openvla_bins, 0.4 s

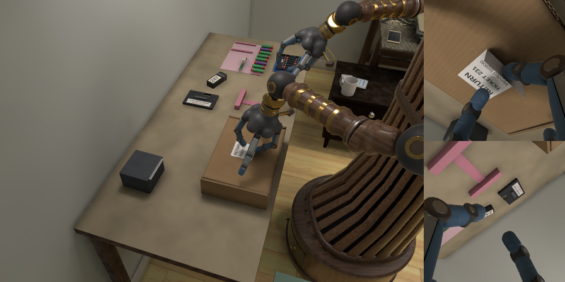R 292 -306 1344, -62 47 62, -76 -54 -35, 40, tips 0 -30 179, 146 0 157, 0 30 179, -146 0 157. L 136 15 1199, -23 63 74, 92 38 -4, 34, tips 0 31 178, 134 1 167, 0 -23 178, -131 0 169. Base. Camera 1776, -1 -71 -71

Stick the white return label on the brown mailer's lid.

128 128 128 128 128 128 52 128 128 128 128 128 128 128 128 128 128 128 128 128 135 136 112 163 94 79 128 134 128 134 128 123 128 127 128 120 128 122 128 128 128
